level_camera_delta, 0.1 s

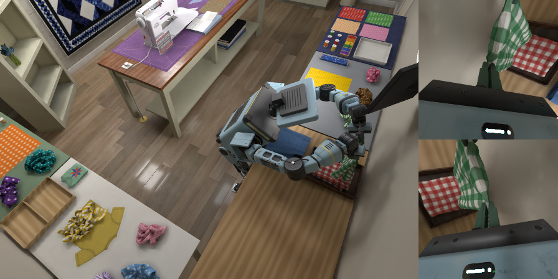R 753 1238 678, 54 84 -3, 73 -49 -48, 4. L 820 1241 788, 31 84 -44, -78 49 38, 3. Base. Camera 1576, -6 82 56, 100 8 0

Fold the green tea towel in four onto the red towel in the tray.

R516510490497499497502 L514510492497498497497 B500500500
